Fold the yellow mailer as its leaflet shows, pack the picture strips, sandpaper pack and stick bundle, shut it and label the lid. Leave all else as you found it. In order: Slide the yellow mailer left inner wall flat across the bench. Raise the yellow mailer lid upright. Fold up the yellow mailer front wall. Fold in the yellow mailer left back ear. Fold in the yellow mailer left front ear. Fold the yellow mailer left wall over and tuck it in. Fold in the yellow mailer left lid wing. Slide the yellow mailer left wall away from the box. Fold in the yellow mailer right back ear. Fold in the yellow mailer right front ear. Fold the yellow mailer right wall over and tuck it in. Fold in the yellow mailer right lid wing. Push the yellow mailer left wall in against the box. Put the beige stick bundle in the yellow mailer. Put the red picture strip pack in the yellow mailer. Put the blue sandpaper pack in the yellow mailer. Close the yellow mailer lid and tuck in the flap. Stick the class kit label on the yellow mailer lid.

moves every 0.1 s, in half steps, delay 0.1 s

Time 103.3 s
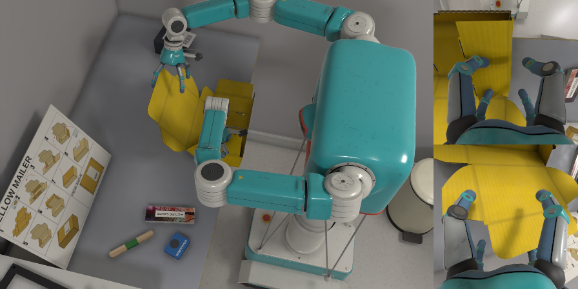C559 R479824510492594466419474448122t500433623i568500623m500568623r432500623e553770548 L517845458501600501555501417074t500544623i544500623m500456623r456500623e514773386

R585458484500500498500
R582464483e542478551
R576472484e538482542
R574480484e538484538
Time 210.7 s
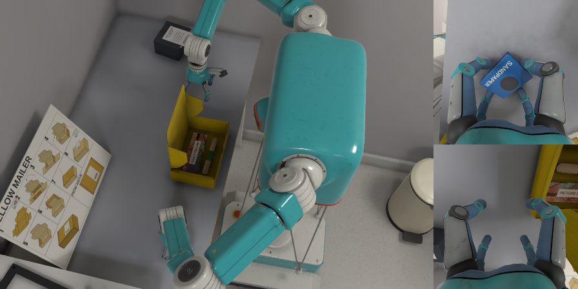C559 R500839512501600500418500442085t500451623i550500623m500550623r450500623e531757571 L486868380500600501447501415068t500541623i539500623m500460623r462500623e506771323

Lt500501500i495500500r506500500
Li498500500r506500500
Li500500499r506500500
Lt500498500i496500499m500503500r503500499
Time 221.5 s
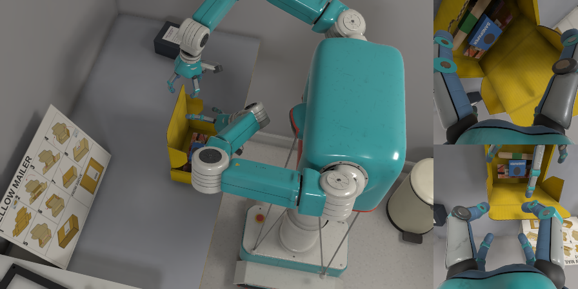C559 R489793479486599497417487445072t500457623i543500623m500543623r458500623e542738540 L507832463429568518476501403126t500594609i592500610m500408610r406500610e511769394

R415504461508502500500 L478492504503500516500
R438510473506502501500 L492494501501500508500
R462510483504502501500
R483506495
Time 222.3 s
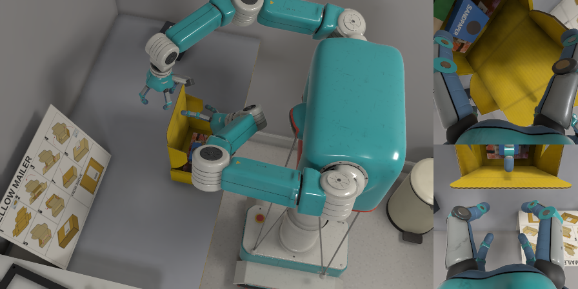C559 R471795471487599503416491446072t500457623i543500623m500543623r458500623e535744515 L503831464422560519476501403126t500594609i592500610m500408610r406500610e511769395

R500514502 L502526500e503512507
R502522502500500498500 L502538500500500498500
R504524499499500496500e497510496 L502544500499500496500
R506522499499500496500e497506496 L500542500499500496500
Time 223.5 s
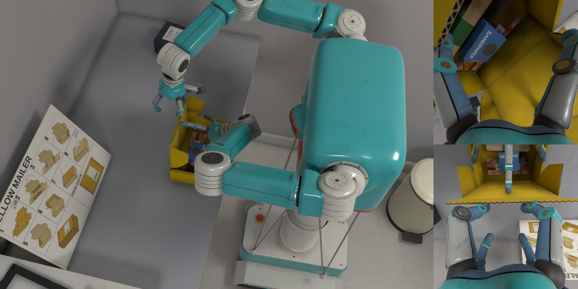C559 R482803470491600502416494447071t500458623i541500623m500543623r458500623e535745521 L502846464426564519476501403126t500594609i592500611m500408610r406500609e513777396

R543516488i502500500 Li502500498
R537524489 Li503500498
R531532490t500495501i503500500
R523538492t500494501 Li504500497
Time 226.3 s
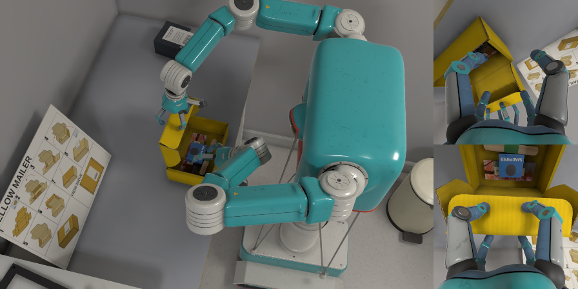C559 R482820469492600502416494446072t500457623i542500623m500543623r458500623e534754521 L510831429439577519487515402095t500558624i551500623m500450623r452500623e509759363

L501506431499476472500t500491500i495500500m500505500r505500500e518478434
Rt500499500 L504508432501476471500t500491500i495500500m500505500r504500500
R500500500i499500500 L506510434501476473500t500491500i496500500m500504500
R508500499497500494500 L510510433501474473500t500502500i498500500m500502500
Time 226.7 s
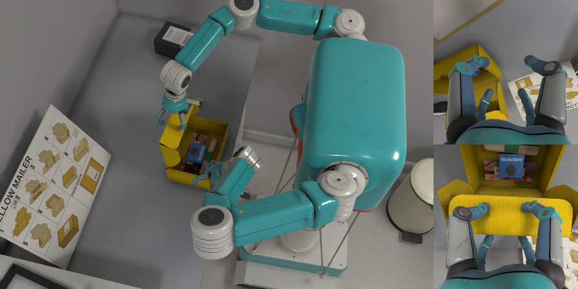C559 R482820469492600502416495446072t500458624i542500623m500543623r458500623e534754521 L511833414453588510509515402076t500547624i543500623m500457623r458500623e513756348

R518502497496500489500 L512512435501474471500t500493498i485500497m500515497r514500497
R524502496497500486500i501500500 L510512435501476471500t500496500i499500500m500501500r501500500
R524502496497500486500 L510510433501476471500t500495500
R514500497498500490500 L512510433501474473500r494500501
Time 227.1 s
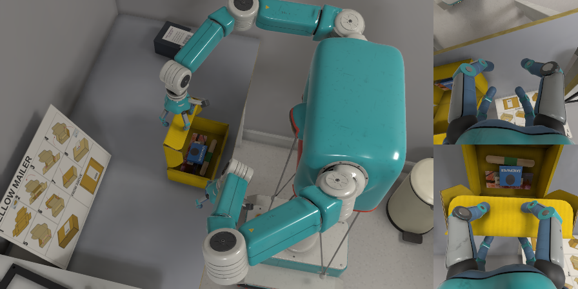C559 R487820468502600500416501446072t500457623i542500623m500543623r458500623e533755521 L514836397474597503533511406065t500541623i537500623m500463623r463500623e523753330

Rt500500499 L510510435501474473500
L508508435501476473500
L509506439503478473500
L507504452502482479500
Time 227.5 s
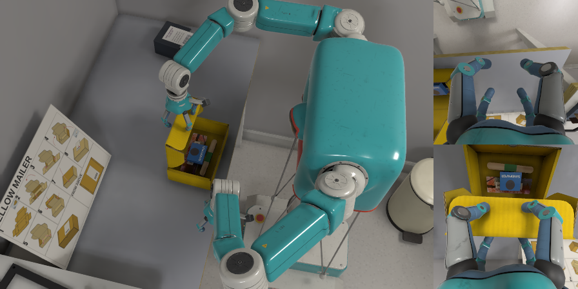C559 R487820468504600499416503446072t500457623i542500623m500543623r458500623e533756521 L516839385492600501549505413067t500540623i540500623m500460623r460500623e530752321

L504502469502488487500
L503500485501494494500
L501498494
hold
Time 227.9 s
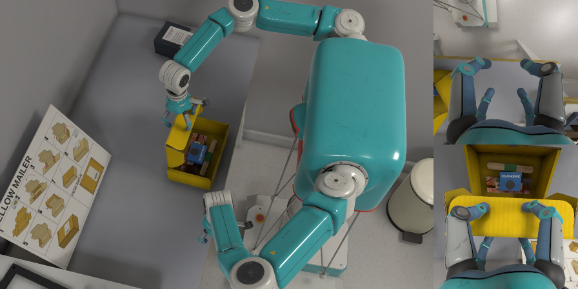C559 R487820468504600499416503446072t500457623i543500623m500543623r458500623e533756521 L517839379500600502556501417067t500540623i540500623m500460623r460500623e535751316

hold
R502502500499504492500
R506504497495506485500
R515506493493506475500
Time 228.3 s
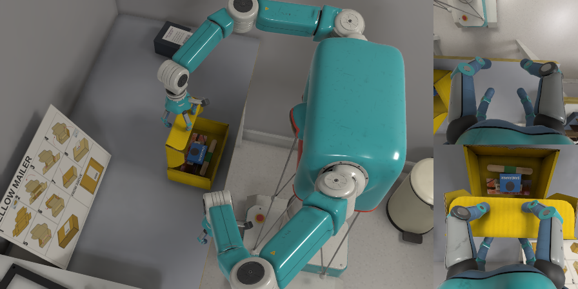C559 R488821468508600498415506448072t500457623i543500623m500543623r458500623e533756520 L517839379500600502556501417067t500540623i540500623m500460623r460500623e535751316

R523510492492506469500t500500501i500500501
R527514491493504473500
R531516490497502482500e499516494
R537520489499500494500e500504512 Le498494502
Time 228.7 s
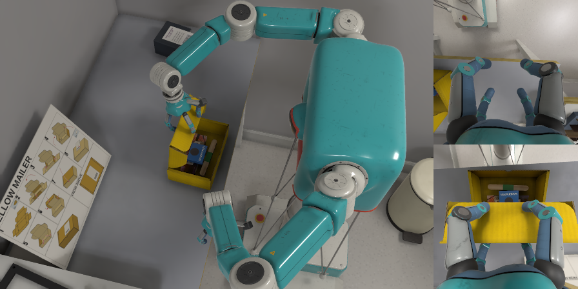C559 R493823466527596492416519450073t500457623i544500624m500543623r457500623e533762517 L516839379500600502556501417067t500540623i540500623m500460623r460500623e535751316

R541522488503500507500
R543524488506502519500m500499500
R543528488507500527500t500501499i498500499m500498500r502500500
R537530489508500531500t500505499i492500499m500492500r508500500
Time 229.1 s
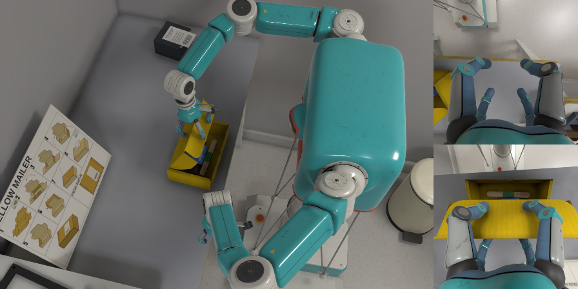C559 R501828464519598495414514450074t500456624i545500624m500544623r456500623e533761522 L516839379500600502556501417067t500540623i540500623m500460623r460500623e535750316

R535532489511500535500t500507499i490500498m500490499r510500499
R531532492511500537500r510500499
R529534492511500535500
R527536493511500535500
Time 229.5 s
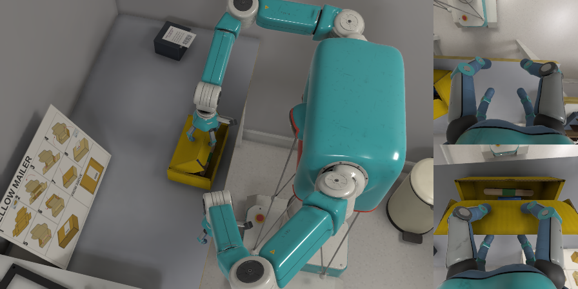C559 R507835462492600502413494450067t500460623i540500623m500541623r459500623e534757525 L516839379500600502556501417067t500540623i540500623m500460623r460500623e535750316

R523536494511500535500t500502500i497500500m500496500r504500500
R519536494511500535500t500501500i499500500m500498500r502500500
R517536495509500535500t500499500i501500500m500499500r501500500e493512463
R513528495507500527500m500500501r500500501e496512466
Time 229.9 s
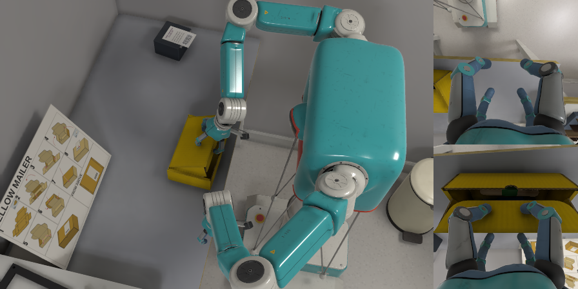C559 R511843461467594510417476449067t500460623i540500623m500540622r460500623e533757520 L517839379500600501556501417067t500540623i540500623m500460623r460500623e535750316

R509518496505500517500t500499500i501500500m500501500r499500500e495510474
R506508499500500502500t500499500i501500500
R502500500496500489500m500501500
R498498502494500477500i501500500
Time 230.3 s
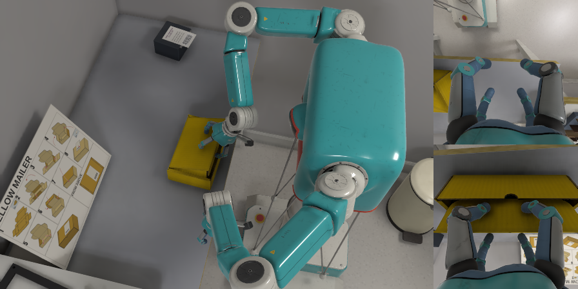C559 R513846460459591511420470449071t500458623i542500623m500542623r457500623e533759515 L516839379500600502556501417067t500540623i540500623m500460623r460500623e535750316

R498498502492500467500r500500501
R498502500491500463500i498500500r501500500
R498506500489500465500t500504500i495500500m500496500r504500500
R498508500489500465500t500505500i493500500m500494500r506500500
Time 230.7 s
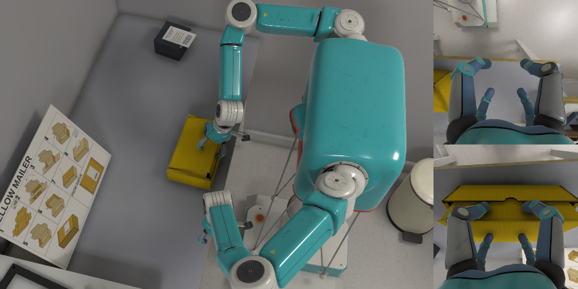C559 R513846460481598506415487450072t500457623i543500623m500543623r457500623e533760520 L516839379500600501556501417067t500540623i540500623m500460623r460500623e535750316

R498510500489500465500
R498510500489500465500i496500500m500495500r505500500
R496512501490500469500t500502500i497500500m500497500r503500500
R498512500492500477500t500499500i500500499m500501500
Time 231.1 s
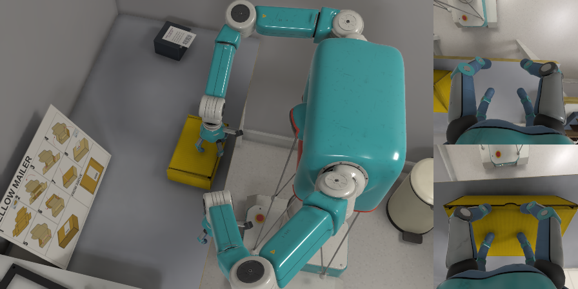C559 R513849460508600498413506451064t500461623i539500623m500538623r461500623e534767523 L516839379500600501556501417067t500540623i540500623m500460623r460500623e535750316

R500510500495500485500t500496500i504500500m500505500r496500500
R502498500497500493500
R502486500t500498500r495500501e498490498
R500472500500500498500
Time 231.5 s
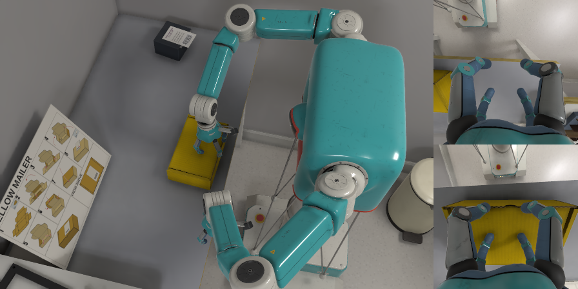C559 R513850460515599496414511450071t500458623i542500623m500542623r458500623e534770523 L516839379500600501556501417067t500540623i540500623m500460623r460500623e535750316

R500464500r499500500
R500466500r501500500
R502474500m500500501
R502484500
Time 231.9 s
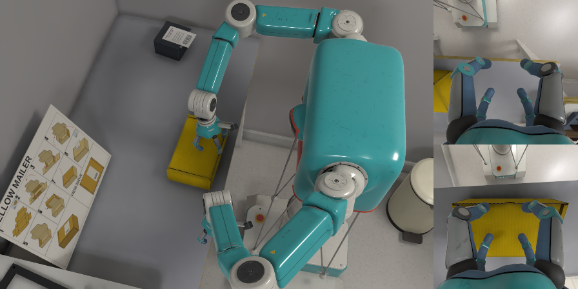C559 R513843460516599496414511450072t500457623i543500623m500543623r457500623e534766524 L516839379500600501556501417067t500540623i540500623m500460623r460500623e535750316

hold
Rm500499500
hold
hold
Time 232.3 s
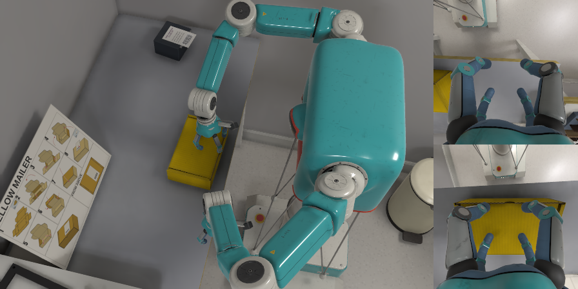C559 R513842460516599496414511450072t500457623i543500623m500543623r457500623e534765524 L516839379500600501556501417067t500540623i540500623m500460623r460500623e535750316

B501500495
B504500486
B507500474
R500498502 L500498502 B509499463
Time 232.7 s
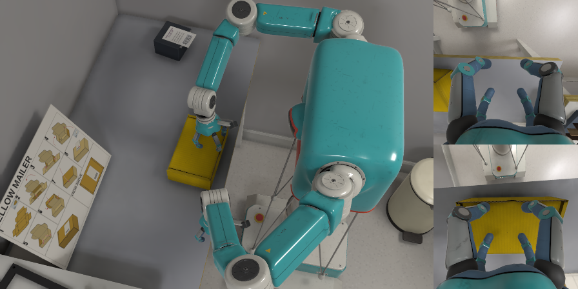C559 R512842463515599495413511452072t500457623i543500623m500543623r457500623e534765525 L514839381500600502554501416067t500540623i540500623m500460623r460500623e533750317

B511498455
L498498502 B513496449
B516495443
R500498502 B518493441
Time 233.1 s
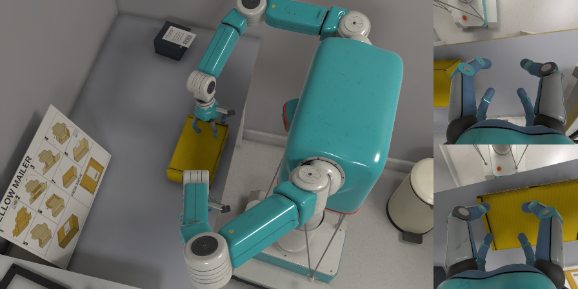C559 R512842478514599493406511467072t500457623i543500623m500543623r457500623e542765535 L500839397500600502540501408067t500540623i540500623m500460623r460500623e511750329

B519491441
B520489442
B521486443
B521484443
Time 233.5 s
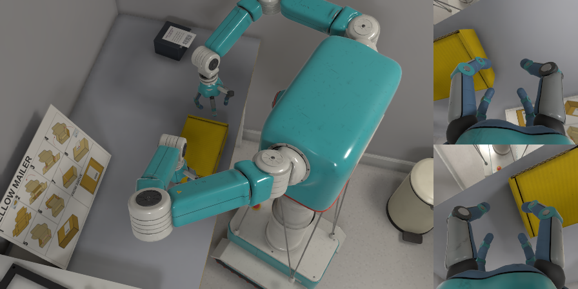C559 R514842500512599490401511490072t500457623i543500623m500543623r457500623e557765548 L484839424501600501517501402067t500540623i540500623m500460623r460500623e478750356

L500498502 B522482443
B523480445
B523478449
B522476452
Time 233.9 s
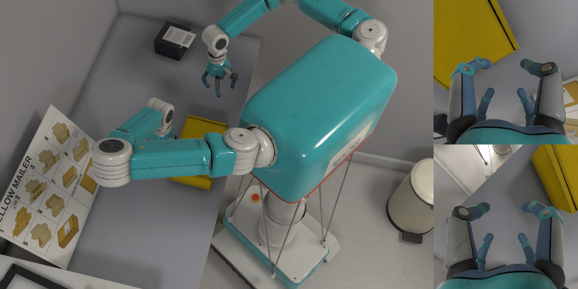C559 R521842521510599487401511513072t500457623i543500623m500543623r457500623e574765558 L474839454501600501494501400067t500540623i540500623m500460623r460500623e453751389

B520474458
B518472467
L502498498 B516470475
B513469484
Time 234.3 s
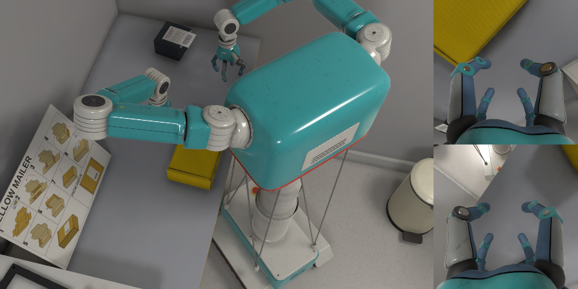C559 R529842538507599485406511532072t500457623i543500623m500543623r457500623e591765565 L470839482501600501475501403067t500540623i540500623m500460623r460500623e435751427

B510467493
L501496496 B507466504
R501496496 B503465514
hold
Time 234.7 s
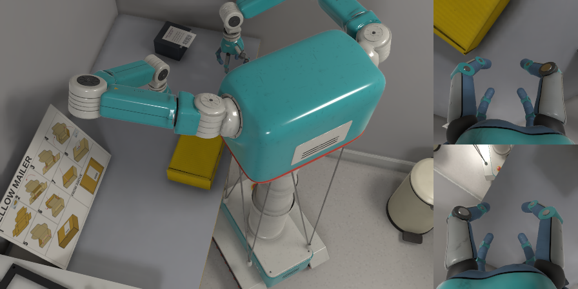C559 R531842543506599485407512536072t500457623i543500623m500543623r457500623e594765566 L469839489501600501470501404067t500540623i540500623m500460623r460500623e432751436

hold
hold
hold
hold
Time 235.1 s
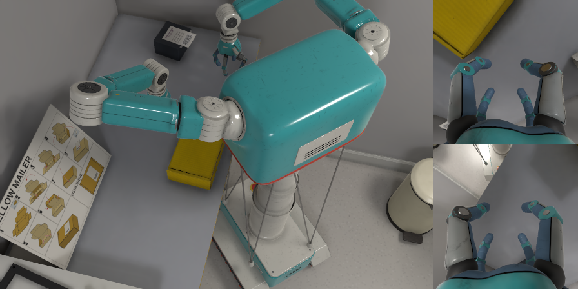C559 R529842541507599485406511533072t500457623i543500623m500543623r457500623e591765567 L469839486501600501473501404067t500540623i540500623m500460623r460500623e433750431

hold
hold
hold
hold
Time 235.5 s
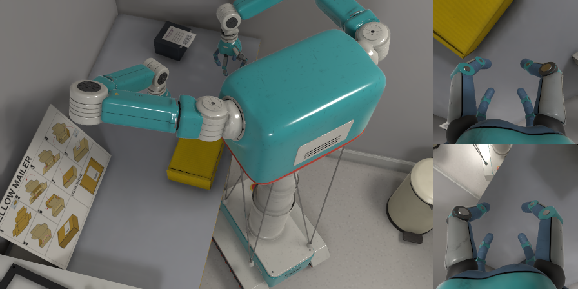C559 R529842541507599485407511534072t500457623i543500623m500543623r457500623e591765567 L469839486501600501473501404067t500540623i540500623m500460623r460500623e433750432

R498498502504494501500t500503500i497500500m500497500r503500500 B500500500
R495498505511486504500t500512500i488500500m500488500r512500500
R492500512517478505500t500512500m500488500r512500500
R490500510520472507500t500512500i488500500m500488500r512500500
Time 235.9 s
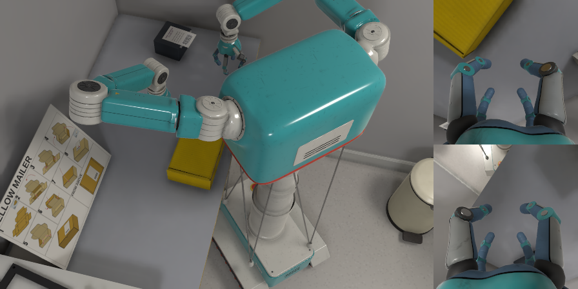C559 R528842543506599491404508528059t500464623i537500623m500537624r463500624e591764567 L469839487501600501473501404067t500540623i540500623m500460623r460500623e433750432

R490498512522470508500t500504499i494500499m500494499r506500499
R490498514522470508500t500514495i481500493m500480493r520500493
R488500514522470506500t500502500i497500500m500497500r503500500
R488500514522470506500t500510497i486500496m500486495r514500495
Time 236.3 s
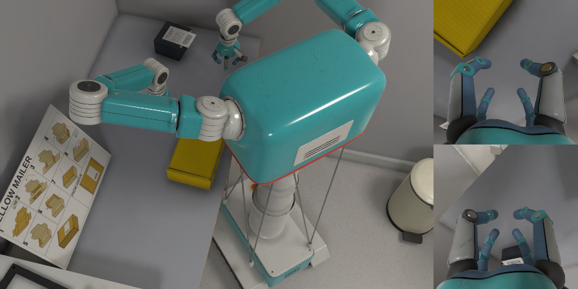C559 R526843547500600507400500506031t500477621i522500620m500522621r478500621e588762565 L469839486501600501473501404067t500540623i540500623m500460623r460500623e433750432

R490500514522470506500t500496502i505500503m500505503r495500503
R490500514522470506500t500497502m500505502
R490500514522470506500r493500503
R491500516522470508500t500498501e493488495
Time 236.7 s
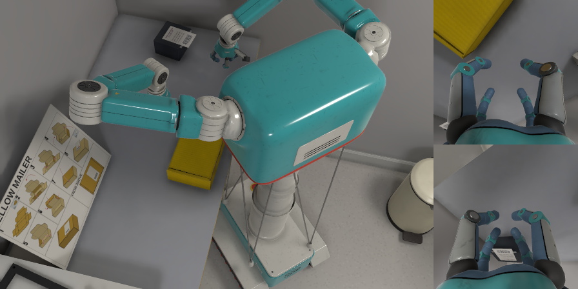C559 R523844551491597524402496480036t500475623i524500623m500524623r476500623e586759564 L469839486501600501473501404067t500540623i540500623m500460623r460500623e433750432

R491502516522470506500e493488495
R490500514522472506500e495492497
R490500514522470506500e498496498
R490502514522470506500e498498498
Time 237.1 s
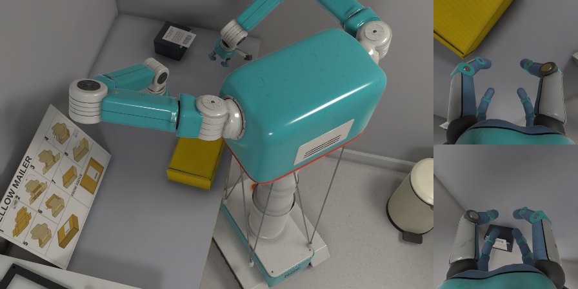C559 R520844554481592535408496461037t500474623i525500623m500525623r475500623e586757563 L469839486501600501473501404067t500540623i540500623m500460623r460500623e433750432

R491502516522470506500e500498500
R490500514522470506500e500500500
R491500516522472506500e500502500
R491502516522472506500e502502502
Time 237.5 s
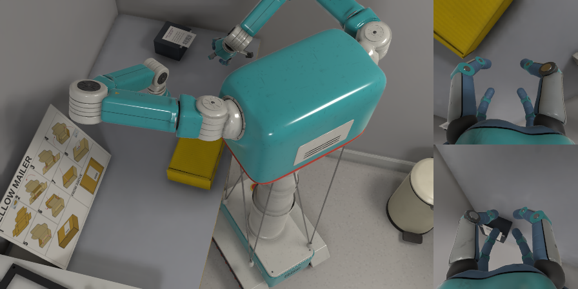C559 R518845558468584543420500440038t500474623i525500623m500525623r475500623e586757563 L469839486501600501473501404067t500540623i540500623m500460623r460500623e433750432

R490502514522470506500e505502503
R491502516522470506500e505502503
R488502514522470506500
R488500514522470506500
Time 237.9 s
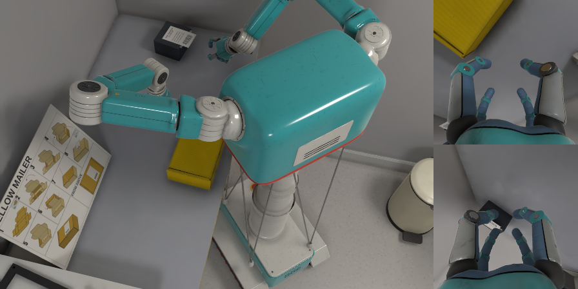C559 R515846562454575547435507424038t500474623i525500623m500525623r475500623e586757563 L469839486501600501473501404067t500540623i540500623m500460623r460500623e433751432

R491502516522470506500
R491504516522470506500
R489502516522470506500
R489502516522470506500
